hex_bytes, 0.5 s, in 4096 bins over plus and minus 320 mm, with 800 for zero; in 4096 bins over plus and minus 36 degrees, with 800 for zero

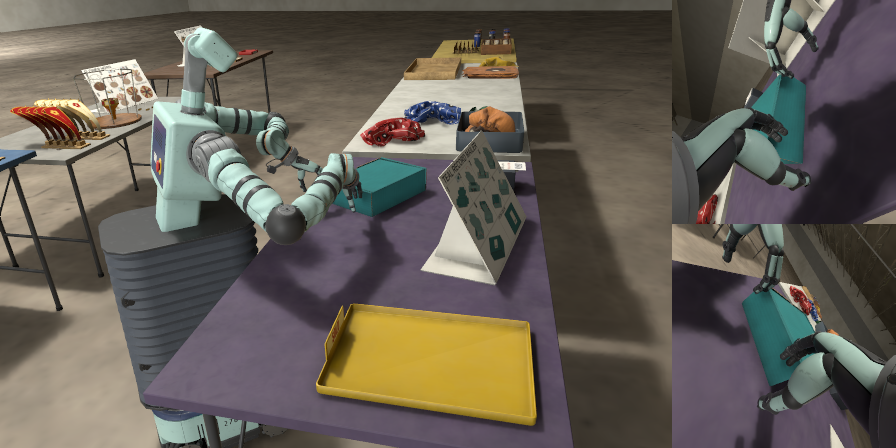R 19 630 1475, 17 97 17, 20 -20 96, 57, tips 13 5 105, 18 74 105, 3 74 105. L -107 628 1610, 18 97 18, -98 15 14, 57, tips 13 -4 105, 18 -74 105, 3 -74 106. Base. Camera 698, -3 43 90, 100 6 0

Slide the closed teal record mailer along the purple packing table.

8077F386C7D47E979F4AE80080080080080080080080080081A80086B81B7E779A48D800800800800800800800800800800800800
